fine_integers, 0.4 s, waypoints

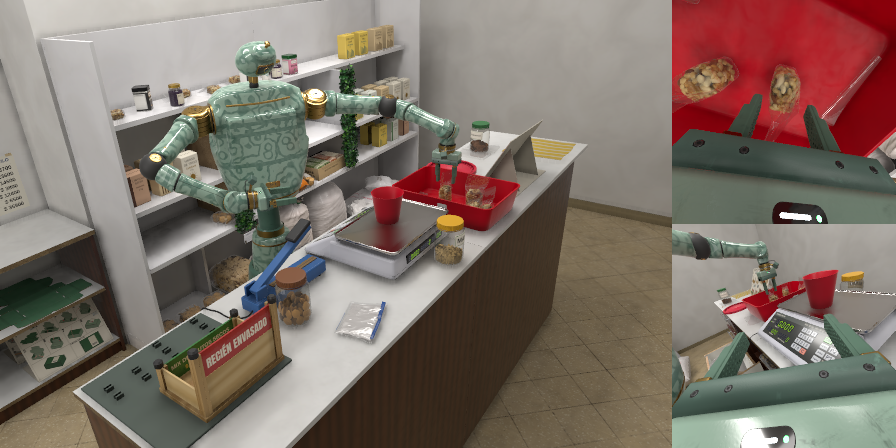R 388 -2 207, 10 99 -4, 100 -10 1, 100. L 358 677 121, 0 0 -100, -81 -58 0, 56. Base. Camera 2082 -474 942, -84 32 -44, 38 92 -5
38779,-184,20702,-13054,-11936,-12704,9967,35823,67663,12108,27930,-14344,32,5618,0,0,0

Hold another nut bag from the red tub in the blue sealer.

38771,-222,20701,-13047,-11931,-12708,9967,35818,67642,11637,27903,-14458,70,1618,-17,26,0
